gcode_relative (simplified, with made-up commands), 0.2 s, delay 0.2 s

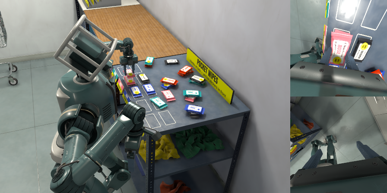R 279 -333 249, -1 0 -100, -9 -100 0, 110. L 163 566 68, 1 -1 -100, 92 38 1, 42. Base. Camera 355 -1083 1065, -4 81 -58, 100 6 1

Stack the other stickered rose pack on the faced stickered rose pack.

T2 G91 G1 X0.0 Y-0.4 Z-21.2 A0.2 B0.2 C-0.7 S41.5
